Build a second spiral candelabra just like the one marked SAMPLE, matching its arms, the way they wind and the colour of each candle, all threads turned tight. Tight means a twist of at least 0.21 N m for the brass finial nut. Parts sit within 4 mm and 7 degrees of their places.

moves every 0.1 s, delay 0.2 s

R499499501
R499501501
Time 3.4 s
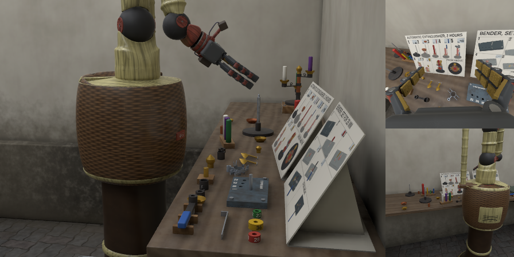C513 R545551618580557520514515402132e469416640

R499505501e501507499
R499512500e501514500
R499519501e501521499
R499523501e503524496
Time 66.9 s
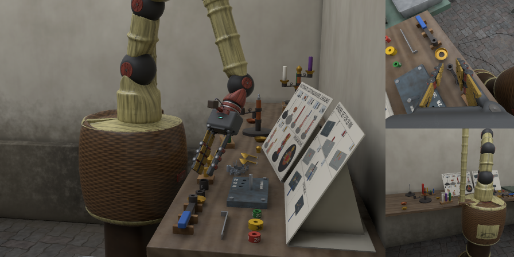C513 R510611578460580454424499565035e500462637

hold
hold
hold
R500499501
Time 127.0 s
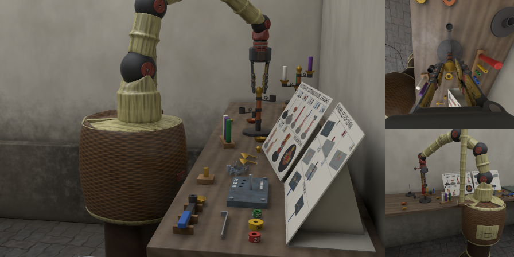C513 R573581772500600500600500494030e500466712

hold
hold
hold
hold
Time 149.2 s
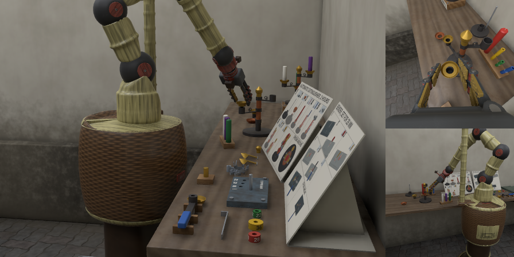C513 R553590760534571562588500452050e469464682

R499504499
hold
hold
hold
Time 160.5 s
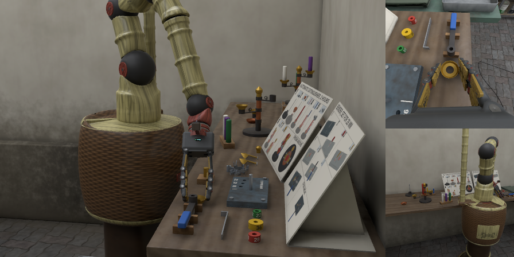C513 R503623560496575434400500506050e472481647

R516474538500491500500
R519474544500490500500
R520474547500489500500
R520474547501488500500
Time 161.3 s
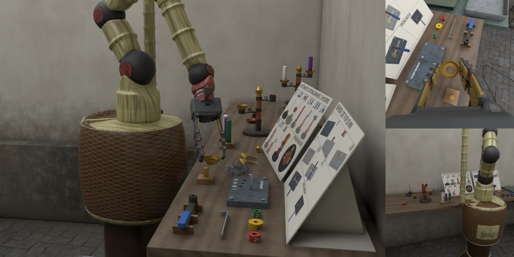C513 R516601590512575435402500481050e458464667

R520474546501488500500
R521474546501488500500
R521473546501488500500
R521474546501488500500
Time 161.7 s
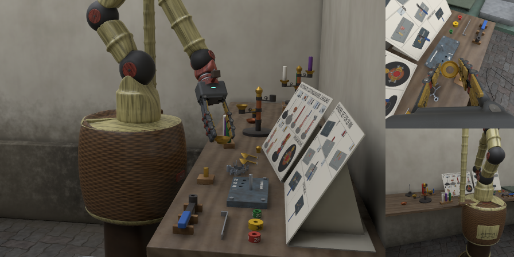C513 R525591609522575437406499466050e449456672

R521475547501488500500
R521477548501488500500
R521479549501488500500
R521481549501488500500
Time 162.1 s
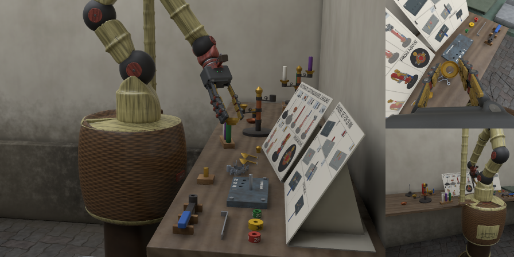C513 R532582626531575441412499453050e442451672

R522483550501488500500
R522485551501489500500
R522488551501489500500
R522490552501488500500
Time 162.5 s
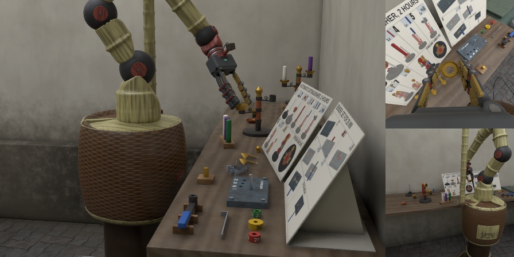C513 R542573649541575448422499437050e441448669

R522492552501488500500
R522493553501488500500
R523496553501488500500
R523497553501487500500
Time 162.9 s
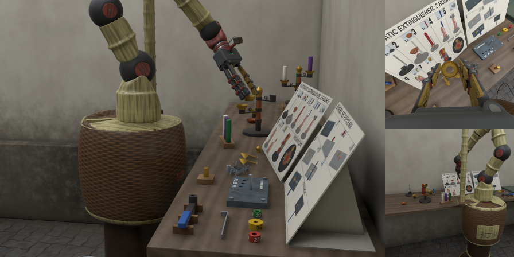C513 R550569668548575454431499427050e448447670

R522498553501487500500
R522499553501488499500
R522499553501488499500
R522499553501488500500
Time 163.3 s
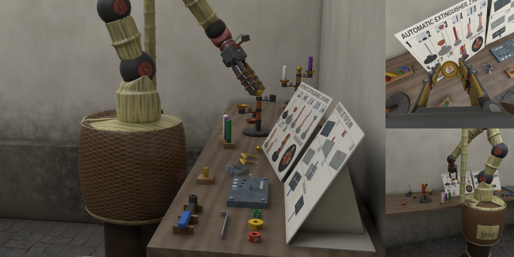C513 R561568693555575464446499416050e457447675

R522498553501488500500
R522498553501488499500
R522498553501488499500
R521498554501488500500
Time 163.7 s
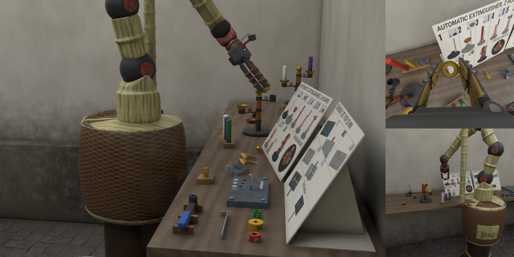C513 R570568715560576473460499408050e466448684

R522499554501487500500
R522499553501487499500
R522498552501488499500
R520498552501489499500
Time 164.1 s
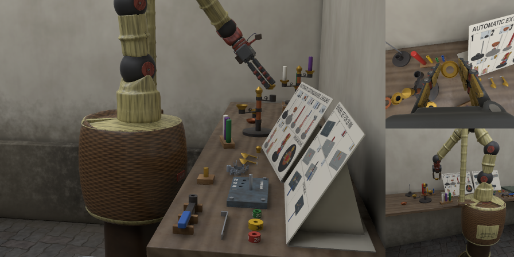C513 R578568734563576482473499404050e475450693

R518498545501490500500
R514500537501491500500
R508503522501494499500
R503506509501496499500
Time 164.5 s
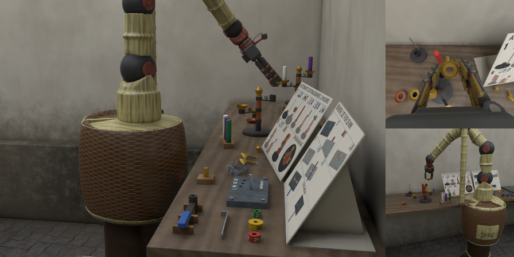C513 R588568758565576493490499401050e483454703

R500505502
R499503501
R499502501
R499501501
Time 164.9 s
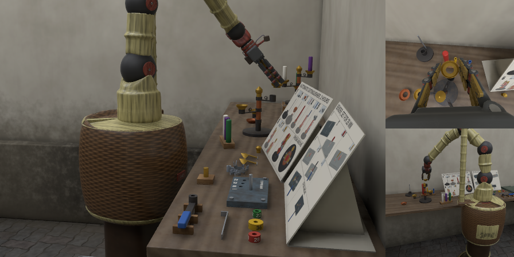C513 R591571764565576498496500400050e485456706

R499500500
hold
hold
hold
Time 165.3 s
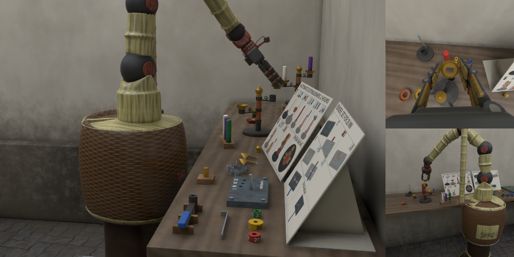C513 R591572764565576498496500400050e486456706

hold
hold
R498498499
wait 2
R498498499
hold
R497498499
R493502499
R488507498
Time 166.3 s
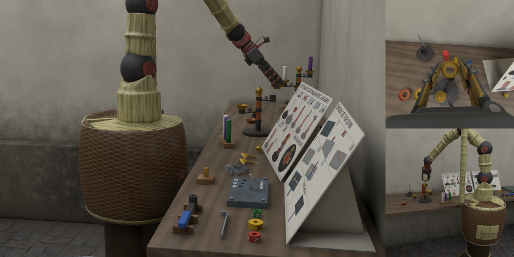C513 R591572764565576498496500400050e486456706

R487510498
R490509499500500500500
R494508499
R498506500
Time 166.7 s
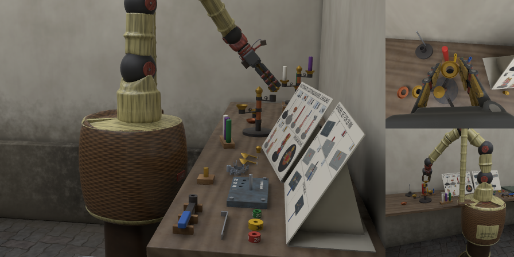C513 R587575764566575498496500400050e485457706

R499506500
R498507499
R498506499
R498503499
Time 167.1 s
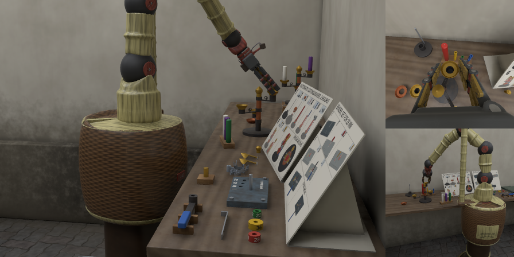C513 R586579764565576498496500400050e485458707

hold
hold
hold
R499499499500500500515
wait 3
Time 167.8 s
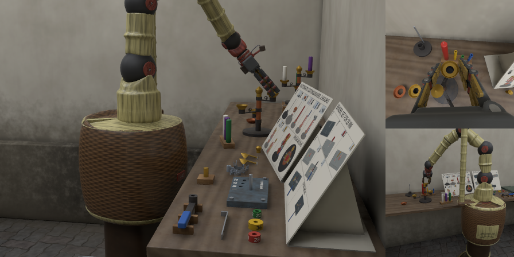C513 R586581764565576498496500400050e486459708

hold
R498498500
hold
hold
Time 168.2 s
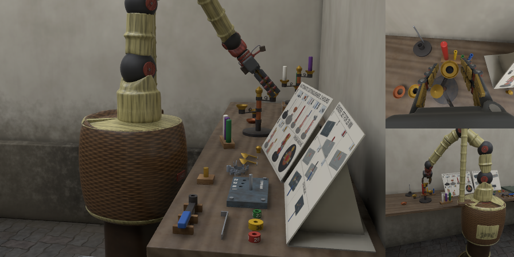C513 R586581764565576498496500400065e486459708

hold
hold
R494487500
R489477499
R483469496500497499500
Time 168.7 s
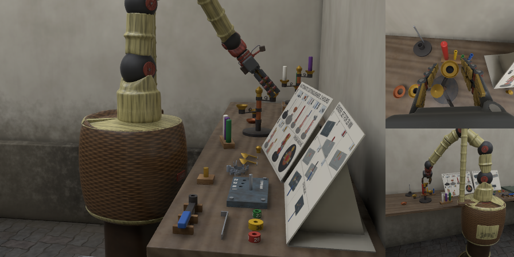C513 R586581764565576498496500400065e486459708

R479472490500494499468
R475476479500489498500
R471483468500484497500
R467488462501481496500
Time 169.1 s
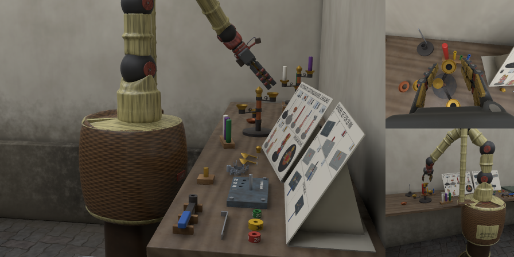C513 R582573763566575499499500400065e479454701

R466489461501481497500
R466491461500482498500
R467493463500482499500
R470497467500483500500
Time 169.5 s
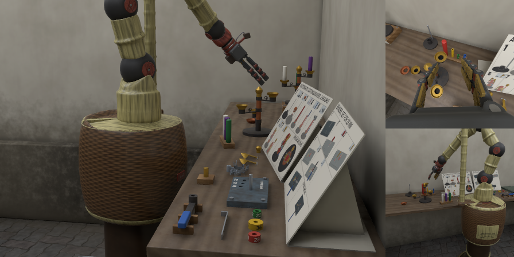C513 R570566750568571516522501403065e461449681

R473501471499485501500
R474511471499485501500
R473519469500483501500
R471525465499482501500e475518502
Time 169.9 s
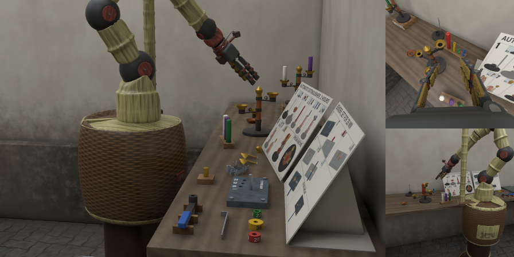C513 R556564734562570535549500413054e444450667

R469526465499481501500
R470528466498481502500
R472528467497481503500
R475526470497483503500
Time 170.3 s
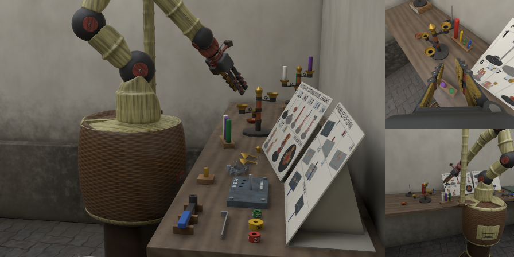C513 R544574720551571549570500428033e432458667

R479524475497486503500
R487521486497490502500
R495518495498493501500
R500510500
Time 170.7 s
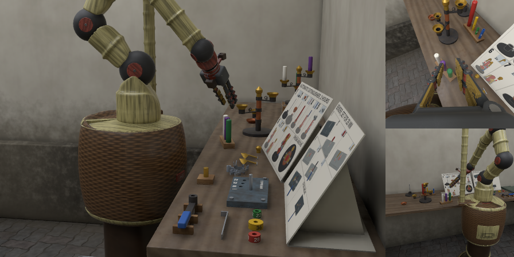C513 R535584709537573557584500445033e436460673

R500503500
hold
hold
R502507504
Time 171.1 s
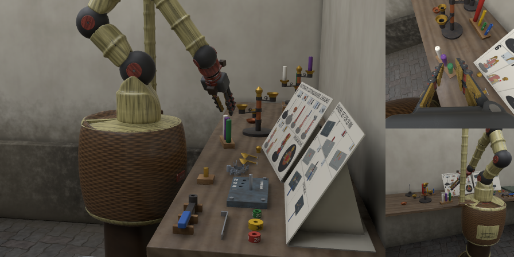C513 R533591707531575558588500453033e442461672

R505516509499500500500
R505521509
R504520507
R501519504
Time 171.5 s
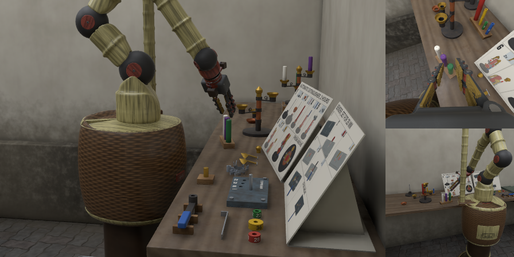C513 R534593708531575558588500453033e446462672

R500516502
R499509500
hold
hold
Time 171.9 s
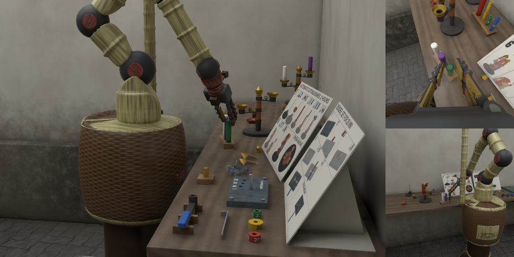C513 R536602711531576558588500453033e452466672

R499499499500501500467
hold
R499499500500500500500
R498498500
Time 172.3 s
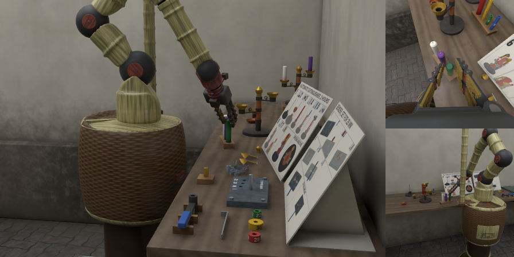C513 R536603711531576558588500453033e452467672

hold
hold
hold
hold
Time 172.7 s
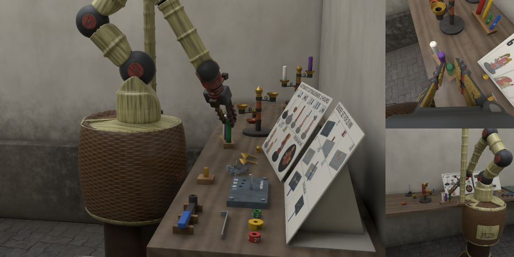C513 R535603711531576557588500452024e452467672

hold
hold
hold
hold
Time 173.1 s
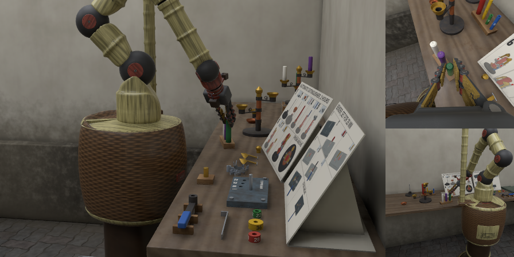C513 R535603711531576557588500452020e452467672

R499488499e491498500
R499477499
R499466499
R498460500500499500500
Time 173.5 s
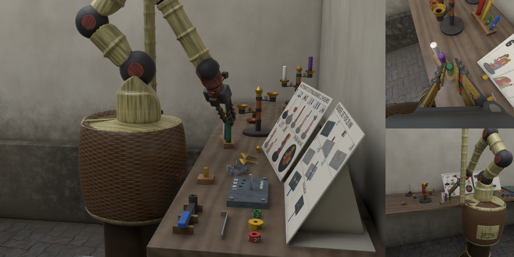C513 R535602711531576558588500452020e451467672

R500450500500498500500
R500444500
R500441500501497501500
R499441501
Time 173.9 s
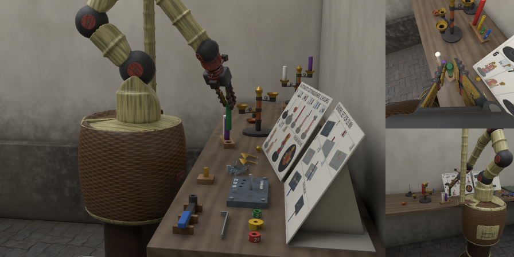C513 R535583711531576557588499453020e441459672

R499441500501497500500
R500440500
R500440501500498500500
R501441503500498501500e480497499
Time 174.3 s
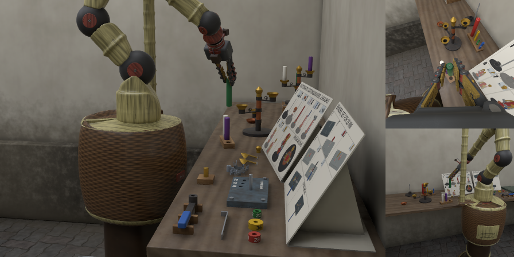C513 R535559711530575559590499456020e428453672

R503442507500497501500e487498497
R505443513501497500500
R509447522
R513453530501498500500
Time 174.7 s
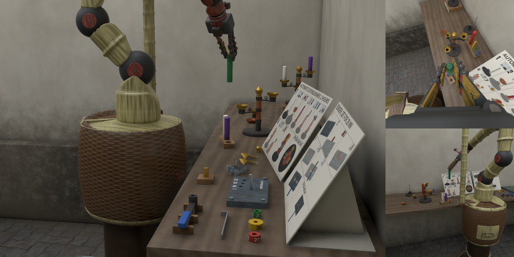C513 R536536713528576559591500458020e419451672

R517462539501498500500
R519471545501498500500
R520482549501498499500
R521488551502498499500
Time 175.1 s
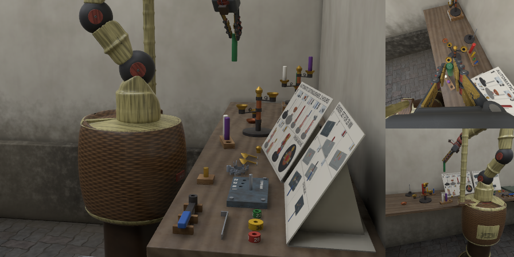C513 R542518727526576559592500460020e422448667

R521494552502498499500
R521497552
R520499552501498499500
R520499552
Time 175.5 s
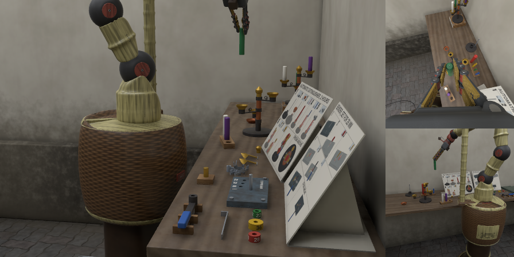C513 R552515749524576560593500463020e438444666

R521499552502498499500
R521502552502498499500
R521507550
R520514549501499500500
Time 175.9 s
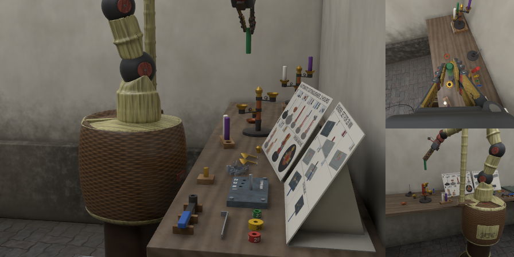C513 R560515768523576560594500465020e455443674

R518524545501498499500
R516533539501498499500
R512543530502498499500
R508549521
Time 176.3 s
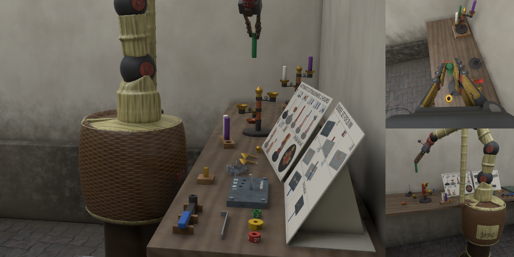C513 R569523791521576561595500468020e471445686

R504554512501499499500
R501555506500498500500
R500557501500498500500
R500557498
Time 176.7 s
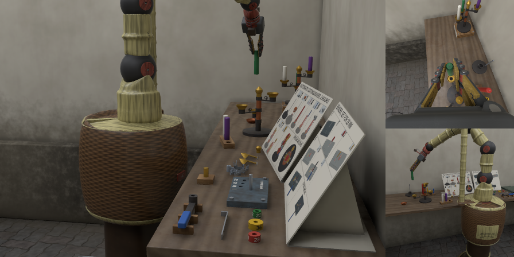C513 R573543800519576562595500470020e481451695

R499554497501499499500
R498548497
R498537497500499500500
R498525497
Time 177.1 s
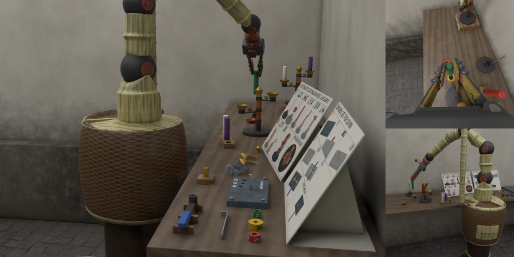C513 R573564801518576563596500472020e489459701

R499512497
R499503498500500499500
hold
hold
